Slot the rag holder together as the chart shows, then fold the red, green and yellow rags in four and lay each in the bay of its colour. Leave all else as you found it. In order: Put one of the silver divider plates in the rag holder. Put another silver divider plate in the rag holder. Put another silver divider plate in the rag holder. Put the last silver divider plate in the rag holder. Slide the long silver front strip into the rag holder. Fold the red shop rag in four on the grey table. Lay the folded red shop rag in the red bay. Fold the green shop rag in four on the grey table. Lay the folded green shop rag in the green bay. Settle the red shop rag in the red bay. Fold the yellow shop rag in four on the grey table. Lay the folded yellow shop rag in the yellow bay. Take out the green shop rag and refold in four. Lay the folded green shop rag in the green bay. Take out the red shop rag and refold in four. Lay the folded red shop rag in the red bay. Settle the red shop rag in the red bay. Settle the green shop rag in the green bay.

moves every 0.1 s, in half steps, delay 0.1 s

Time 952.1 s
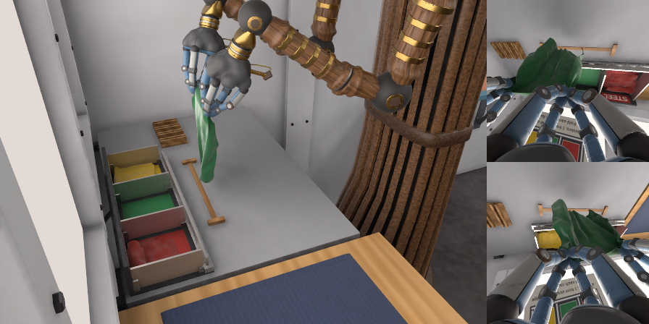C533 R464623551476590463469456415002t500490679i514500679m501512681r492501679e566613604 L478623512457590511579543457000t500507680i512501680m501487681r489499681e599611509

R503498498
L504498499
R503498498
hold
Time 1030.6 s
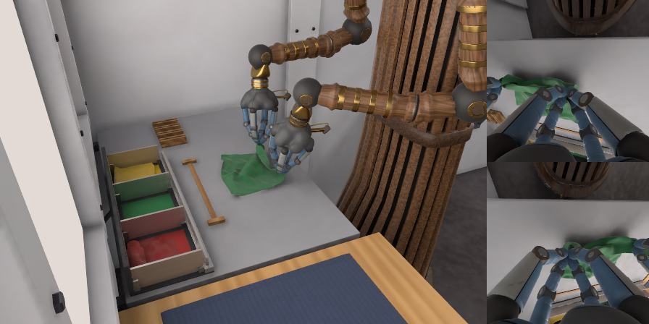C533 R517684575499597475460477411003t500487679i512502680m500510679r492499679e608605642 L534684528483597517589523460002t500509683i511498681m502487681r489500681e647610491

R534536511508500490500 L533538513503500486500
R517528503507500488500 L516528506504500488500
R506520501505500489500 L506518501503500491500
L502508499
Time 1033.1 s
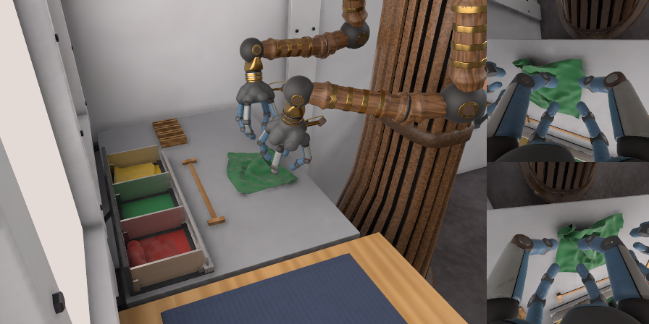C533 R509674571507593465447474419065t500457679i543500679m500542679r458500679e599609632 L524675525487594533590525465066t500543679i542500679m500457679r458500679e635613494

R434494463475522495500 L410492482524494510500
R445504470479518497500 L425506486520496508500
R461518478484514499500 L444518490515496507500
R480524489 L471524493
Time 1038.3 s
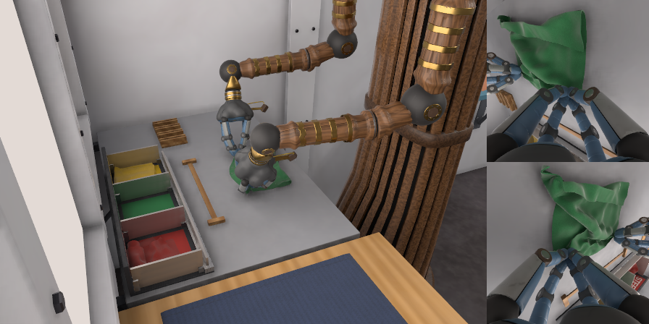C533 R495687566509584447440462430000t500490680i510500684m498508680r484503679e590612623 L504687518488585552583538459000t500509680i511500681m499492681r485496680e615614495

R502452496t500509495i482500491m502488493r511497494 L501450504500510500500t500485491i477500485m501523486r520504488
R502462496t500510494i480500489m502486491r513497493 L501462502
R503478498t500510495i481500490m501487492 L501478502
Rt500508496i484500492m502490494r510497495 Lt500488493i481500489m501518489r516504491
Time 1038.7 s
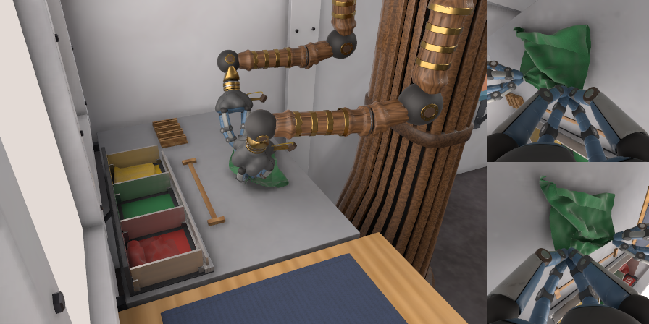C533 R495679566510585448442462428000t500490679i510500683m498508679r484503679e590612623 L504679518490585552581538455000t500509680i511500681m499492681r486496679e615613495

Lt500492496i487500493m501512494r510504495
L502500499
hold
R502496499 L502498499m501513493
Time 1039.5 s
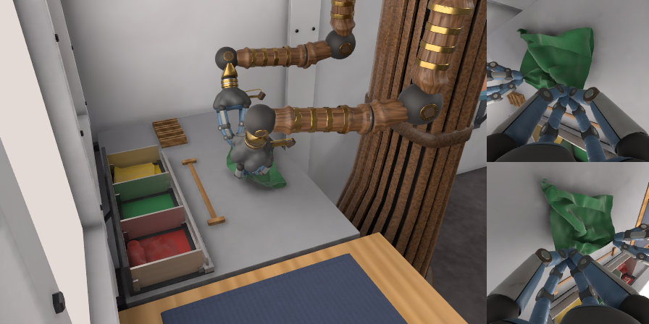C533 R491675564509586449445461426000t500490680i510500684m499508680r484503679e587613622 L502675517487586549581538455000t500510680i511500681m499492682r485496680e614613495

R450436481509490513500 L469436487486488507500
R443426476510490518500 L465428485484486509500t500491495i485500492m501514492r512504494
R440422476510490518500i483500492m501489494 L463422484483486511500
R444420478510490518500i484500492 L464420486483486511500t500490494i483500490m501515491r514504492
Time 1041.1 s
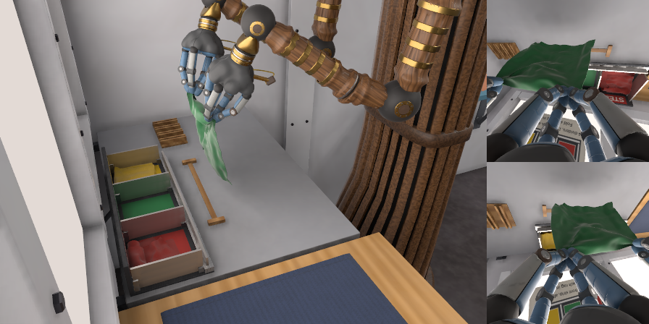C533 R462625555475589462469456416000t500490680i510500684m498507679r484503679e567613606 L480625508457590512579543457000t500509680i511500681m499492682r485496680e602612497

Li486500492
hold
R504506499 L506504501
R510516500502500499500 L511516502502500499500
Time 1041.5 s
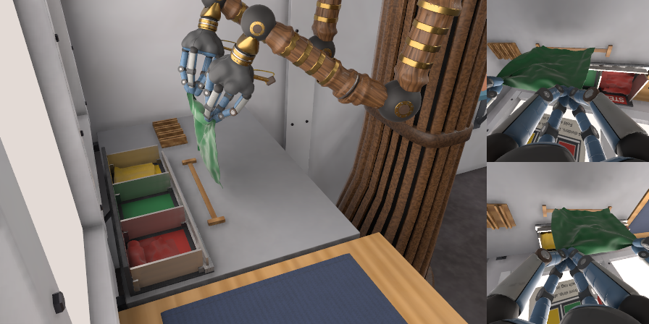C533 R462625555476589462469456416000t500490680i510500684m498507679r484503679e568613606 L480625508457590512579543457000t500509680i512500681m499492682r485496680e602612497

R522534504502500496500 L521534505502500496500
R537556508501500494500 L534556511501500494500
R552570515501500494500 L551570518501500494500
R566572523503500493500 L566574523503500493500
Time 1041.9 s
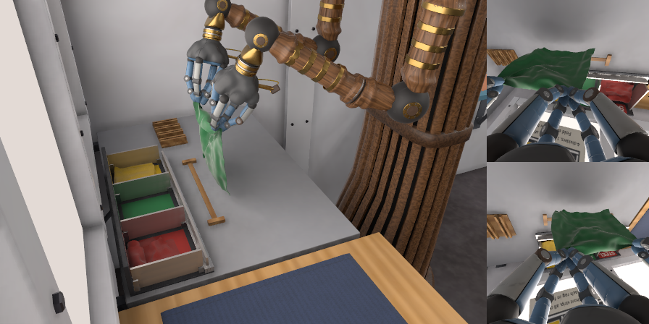C533 R469637557479591464467458415000t500490680i510500684m498507679r484503680e576614612 L487637510461591513581541457000t500510680i512500681m499492682r485496680e611613497

R575572524503500493500t500509495i483500491m502490494r511497494e565494563 L573572525503500493500
R576574526503500493500t500508496i484500492m502491495r510497495 L576572526503500493500
R574574527503500491500 L576574526504500492500
R571576526503500491500i483500491m502490494r511497494 L573576525505500489500e562496484
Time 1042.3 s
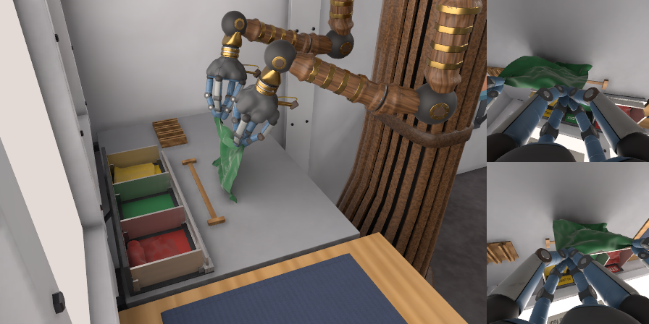C533 R486653563484593466465463414000t500490680i510500684m498507679r484503680e590612626 L503653516466593515583537458000t500510680i512500681m499492682r485496680e628613496

R570576525503498491500i484500492m502491495r510497495 L570578525505500489500
R572576524504500488500i482500491m502490494r511498494 L570578525505500489500i485500492m501514493r512504494
R575574524505500489500i484500492m502491495r510497495 L573574525502500489500i486500492m501513493r511504494
R576572526507500488500 L575570529501500487500
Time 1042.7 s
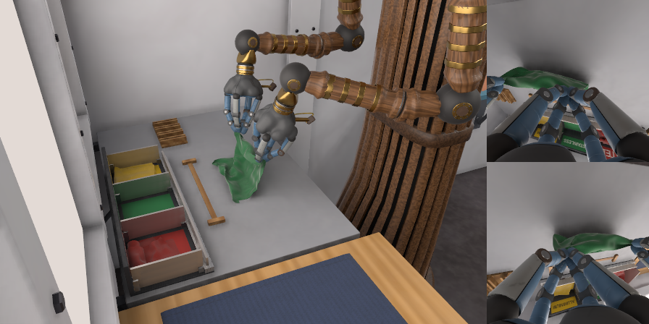C533 R501670568492595469462468413000t500490680i510500684m498507679r484503680e601608635 L519670522474595517586531459000t500510680i512500681m499492682r485496680e640612493

R576568526508500487500t500509495i481500491m502489494r512497494 L577566527501500484500
R573560525509500489500i482500491m501490494r511498494 L574562527501500484500
R562554520512500489500t500508496i483500492m501491495r510498495 L559554523500500486500i485500492m501513493r512504494
R541544513509500489500 L542546515500500486500m501512493r511504494
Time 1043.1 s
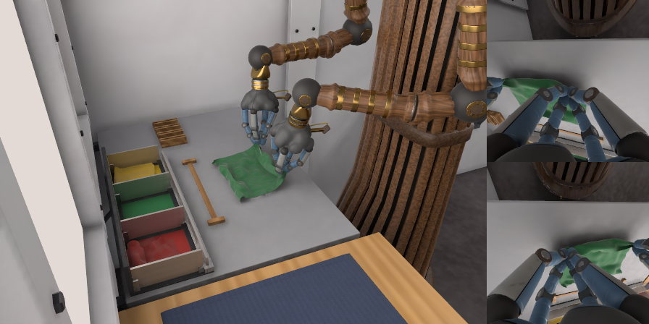C533 R517684574500597476460478411000t500490680i510500683m498507679r484502680e607605640 L534684528484597518589522460000t500510680i512500681m499492682r485496680e646610492

R524536507507500488500t500509495i482500491m502489494r512498494 L522534507503500486500m501513493r512504494
R509526503505500489500i483500492m502490494r511498494 L508526502504500488500m501512493r511504494
R503516501504500492500t500508496i484500493m502491495 L502518499503500493500t500490494i484500491m501514492r513504493
R500508500 Lt500491495i486500492m501512493r511504494
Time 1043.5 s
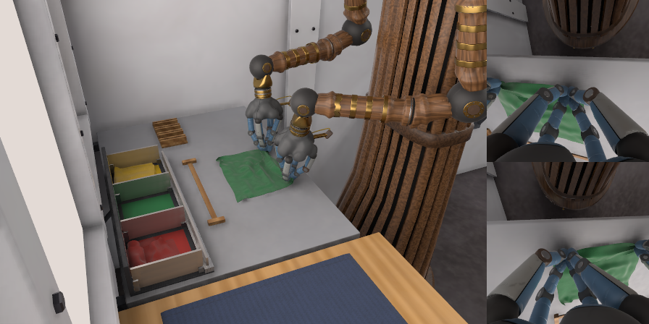C533 R520690575507598480458484410000t500490680i510500684m498507679r484503680e605606639 L537690529492598520590515460000t500510680i511501681m499493681r485496680e644611493

Rt500510495i482500491m502489494r512497494 Li485499492m501513493r512504494
R503500501t500511494i480500490m502487493r514497493 Lt500489494i483500491m501515492r513504493
Rt500512493i477500488m502485491r516497491 Lt500488493i481500489m501517490r515504491
R502500499t500513493i476500488r517497491 Li480500489r516504491
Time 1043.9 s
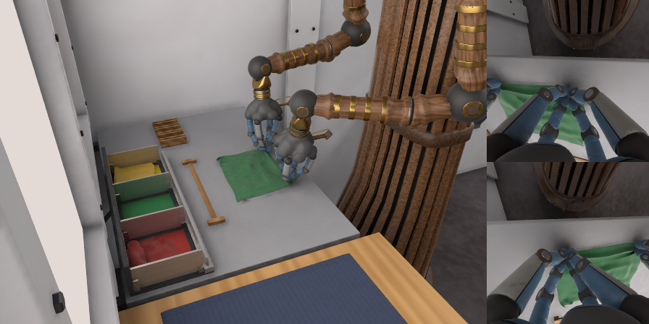C533 R520691575508598480458485410000t500490680i509500683m498507679r484503680e605606638 L537691529492598520590515460000t500510680i511500681m499493681r485496680e644611493

hold
Rm502484491
hold
hold
Rm502484490
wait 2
Rt500512493i477500488m502485491 Li481500488r515504491
Rt500504495i488500493m502496495r508498494 Lt500497496i491500492m501506494r507504494
Rt500489498i508500497m502513499r494498498 Lt500511499i512500499m501485500r493504498
Rt500481499i513500494m502523500r486498499 Lt500518500i521499501m501477499r485504500
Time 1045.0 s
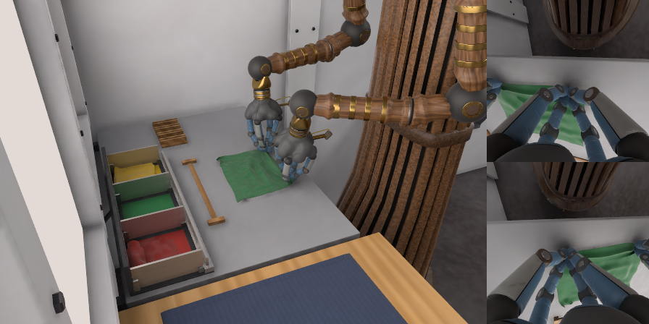C533 R520691575508598480458485410000t500489679i510500684m498507678r484502679e605606638 L537691529492598520590515460000t500510679i512501680m499493680r485496679e644611493

Rt500480500i522500498m502525501r484498500 Lt500518501i521500500m500475500r483503501
R502498499t500488501i518500499m501518502 Lt500513500i512500499m500484499r488501501
Rt500496500m500508501r495500501
Rm500502501r498500501 Lt500502500m500498500
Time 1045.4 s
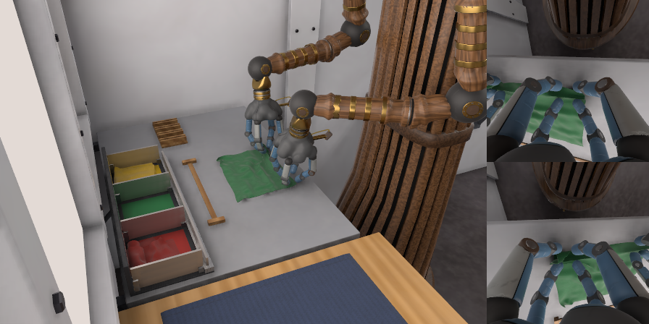C533 R520691575508598480458485410042t500469679i529500679m500530678r470500678e605606638 L537691529492598520590515460040t500530679i531500679m500470679r470500678e644611493

R503496501 L503496501r498500501
R502488503 L503488498
R499476506 L502474496m500501500r500500501
R497454507497500499500 L501452494502500499500
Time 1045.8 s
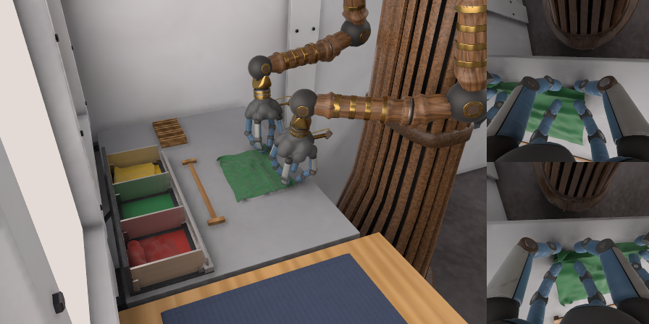C533 R520689575507598480458485410042t500469679i531500679m500531679r469500679e605606639 L537689529492598520590515460043t500531679i531500679m500469679r468500679e644611492

R492436503493500497500t500497500i504500500m500503500r496500500 L496436491506500501500t500503500i503500500m500497500r498500500
R479438490484502494500t500491500i509500500m500509500r491500500 L478438486515502504500t500509500i509500500m500491500r492500500
R465450478477502491500t500486500i514500500m500514500r486500500 L460452481524504507500t500514500i514500500m500486500r486500500
R460470469470502489500 L449468482531504510500t500512500i512500500m500488500
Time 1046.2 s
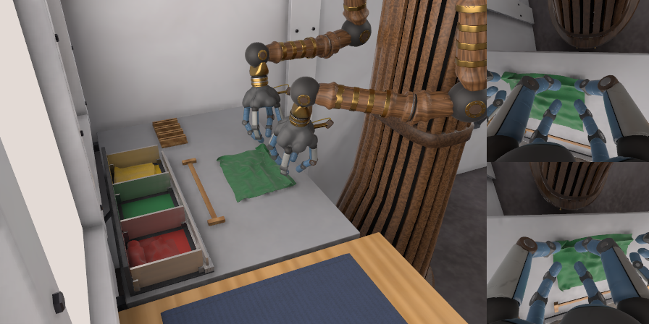C533 R516677574510595472457478412053t500463679i536500679m500536679r464500679e603607636 L534676527490596527590521461052t500536679i536500679m500464679r465500679e643611493

R460486467469502490500 L447486483531502510500
R464504472472504490500 L454506486528502510500
R473516478478504493500 L466518489523502509500
R488522489488502496500 L482522495
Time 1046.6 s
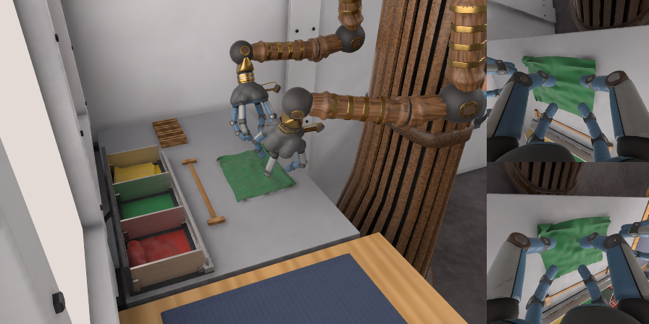C533 R508675567516586452453464419071t500455679i545500679m500545679r455500679e596610629 L523675524485587548587535465072t500546679i545500679m500455679r455500679e637612494

R498522497 L496522498504500502500
R504514499 L503512501
hold
hold
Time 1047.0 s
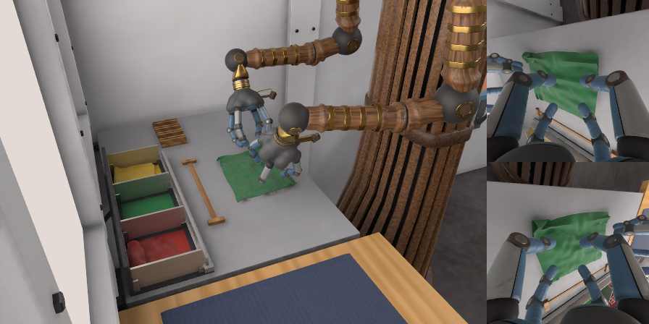C533 R507679566517584449452462421071t500455679i545500679m500545679r455500679e595611628 L521678524483585551586538466072t500546679i545500679m500454679r455500679e637612494

hold
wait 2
L501500502
hold
hold
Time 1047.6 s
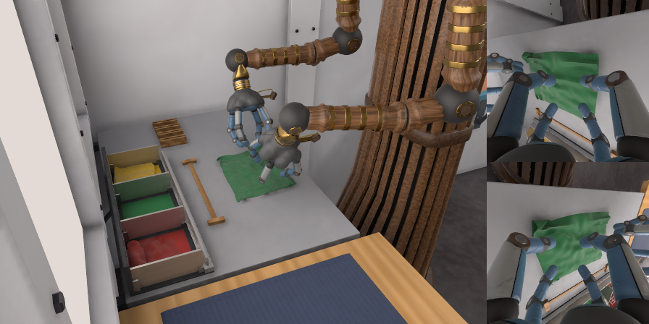C533 R507679566517585449452462421071t500455679i545500679m500545679r455500679e595611628 L521678524483585551586537466072t500546679i545500679m500454679r455500679e637612494

R500500500 L502500499
R496506501500498500500 L500508500500498500500
R494516502 L498518501
R496530501500498500500 L498532501500498500500
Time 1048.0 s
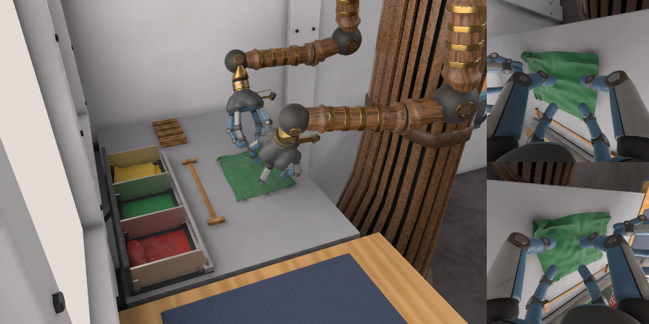C533 R506681566518584449453462420071t500455679i545500679m500545679r455500679e594611627 L521681524483585550587537467072t500546679i545500679m500454679r455500679e636612494

R497540499 L500540500
R500536500 L502536499
R501526502t500502500i496500500m500497500r503500500 L502524499t500496500i498500500m500503500r504500500
R501512502t500505500i494500500m500494500r505500500 L503512498t500494499i495500500m500505500r506500499
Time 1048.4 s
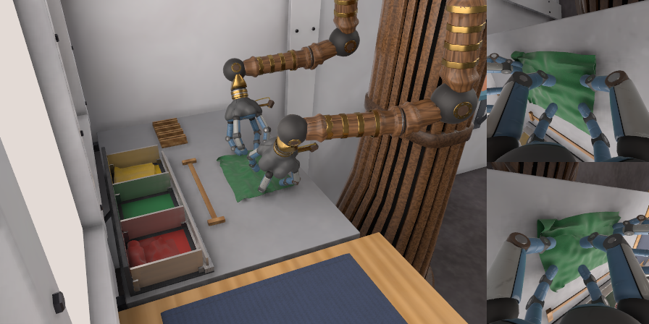C533 R505688566518584449453462420069t500456678i545500679m500545679r455500679e592611626 L520688524483585551587537467070t500544679i545500679m500455679r455500679e635613494

R501504502 L503506498t500495500r506500500
R501504502t500503501i494500500m500494500r505499500 L502504496t500496500i495500500m500505500r505500500
R501504504t500503501i494500500m500494500r505499500 L502504496t500497501i495500500m500505500r505500500
R501504504t500503501i494500500m500494500r504499500 L504504495t500497501i495500500m500505500r505500500
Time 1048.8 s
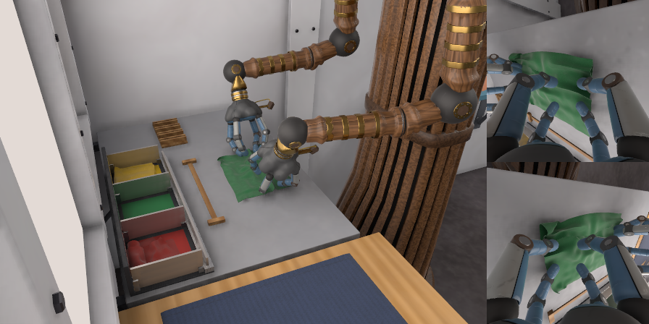C533 R505689567518585450453462420055t500463678i538500679m500538679r462500679e592611626 L521689523483585550587537467056t500536678i539500679m500461679r463499679e635613494

R501504504t500503501i494500500m500494500r504500501 L504504495t500497501i495500500m500505500r505501500
R501504504t500503501i494500500m500494500r504500501 L504504495t500497501i495500500m500505500r505501500
R501504504t500503501i494500500m500494500r504500501 L504504495t500497501i495500500m500505500r505501500
R501504504t500503501i494500500m500494500r505499500 L504504495t500496501i495500500m500505500r505500500
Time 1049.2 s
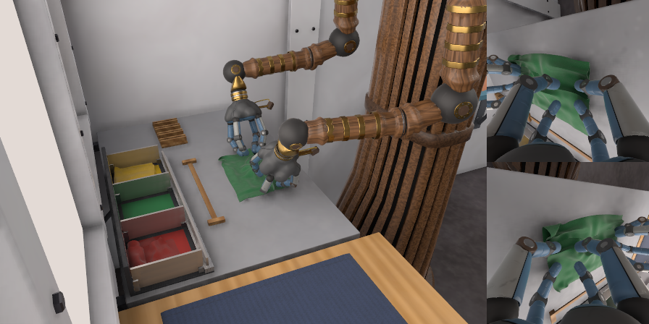C533 R505690568518585450453462420042t500469678i531500679m500531679r468501679e592611626 L521690522483585550587537467044t500530678i534500679m500467679r469500679e635613494

R501504504t500503501i494500500m500494500r505499500 L504504495t500496501i495500500m500505500r504500500
R501504504t500503501i494500500m500494500r505499500 L504504495t500496500i495500500m500505500r504500500
R499504506t500503501i494500499m500494499r505499500 L504504495t500496500i495500500m500505500r504500500
Rt500503501i493500499m500494499r505499500 L504504495t500496501i495500500m500505500r504501501
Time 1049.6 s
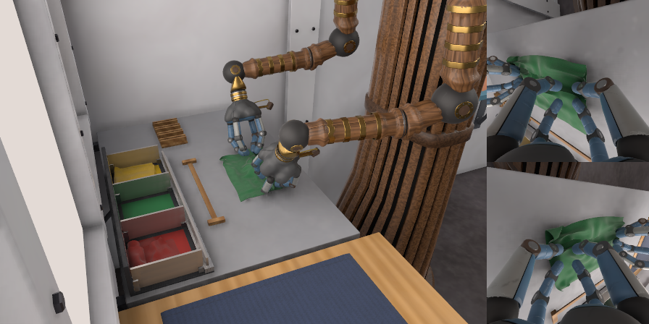C533 R505690569518584450453462420028t500476678i524500679m500524679r474501679e592611626 L521690522483585550587537467032t500523678i528500679m500472679r475499678e636612494

R499504503t500503501i494500500m500494500r504499501 L504504495t500497501i495500500m500505500r504501501
R501504504t500503501i495500500m500495500r504499500 L504504495t500497501i495500500m500506500r504501501
R499504506t500503501i495500500m500495500r505499500 L504504495t500496501i495500500m500506500r505501500
R499504506t500503501i494500500m500494500r505499500 L505504494t500496501i494500500m500506500r505501500
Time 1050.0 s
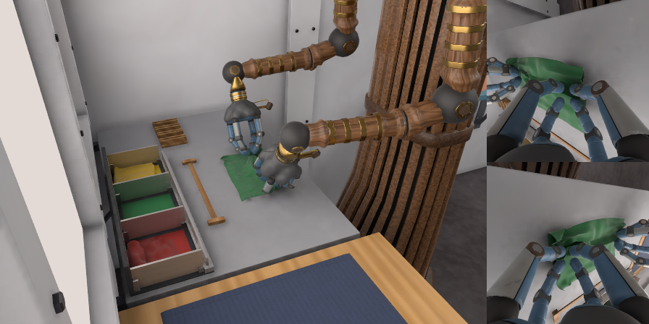C533 R504691570518584450453462420016t500482678i518500679m500518679r480501678e592612626 L522691521483585550587537467019t500517678i522500679m500478679r481499679e636612494

R501504504t500503501i494500500m500495500 L505504494t500496500i494500499m500506499r505501500
R501504504t500503501i494500500m500494500r504499501 L504504495t500496500i494500499m500506499r505501500
R501504504t500503501i494500499m500494499r504499500 L504504495t500496501i494500500m500506500r505501501
Rt500503501i493500499m500494499r504498500 Lm500505500r505501500
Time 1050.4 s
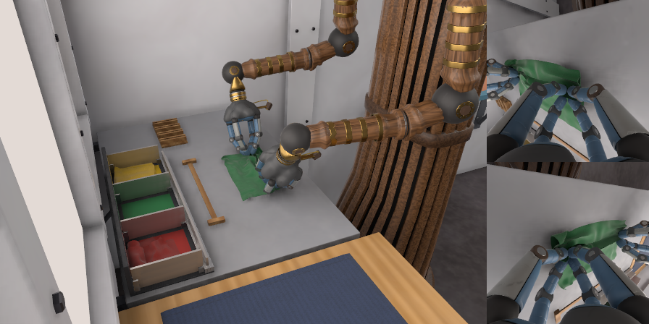C533 R504691570518584449453462420005t500488678i512500680m500513680r485502679e591612625 L522691520483585550587537467007t500512679i516500679m500485679r486498679e636612494

R501504502t500504500i491500500m500493499r506498499 L502504496t500495500i495500500m500505500r501502499
R501504502t500505500i491500500m500492501r506497499 Lt500494499i494500499m500506499
Rt500499500i491500499m500491500r502497499 Lt500499499i493500499m500507499
Rt500502499m500490498r505497498 Lt500500499i492500499
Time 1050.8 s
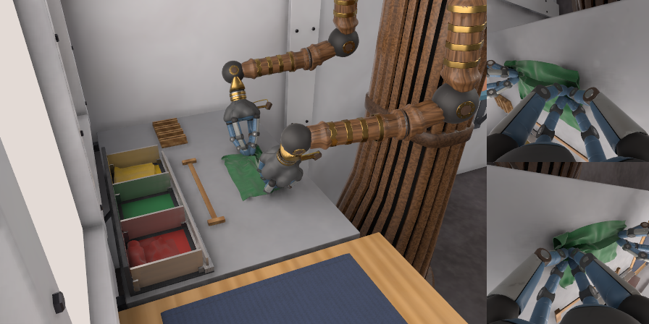C533 R504691571518584449453462420002t500489680i510500684m500511684r486503680e591612625 L522691519483585551587537467003t500509680i513501680m499486681r485495680e636612494

Rt500506497i487500494m500487493r510497495 Li491499500m501504498
Rt500507497i486500493m500487492 Li489499499
Lt500498499i489499497m501508496r503504499
Rt500507497i485500493m501485492r511497495 Lt500495497i488500491m501513494r507504496
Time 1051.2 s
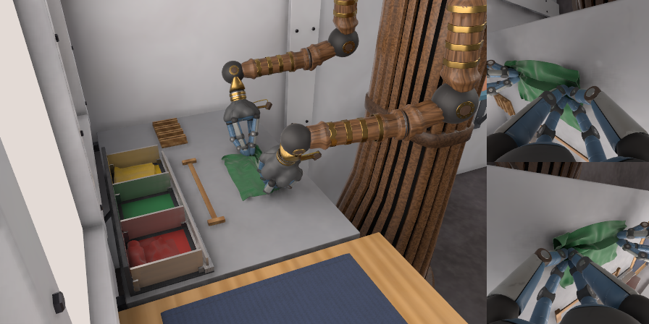C533 R504691571518584449453462420002t500490679i509501683m499511683r486504680e591612625 L522691519483584551587537467004t500510679i511500684m499486681r485496679e636612494

R502502499t500510494i479499489m501479488r517496491 L503502501t500491495i482500487m501519490r513504493
R502500499t500514492i474499485m501474484r521496487 L503500501t500487492i476499483m502524486r519503489
R503492498i474499485m501473484r522496487 L503492501i476499484
R505482497 L502480503m502523486
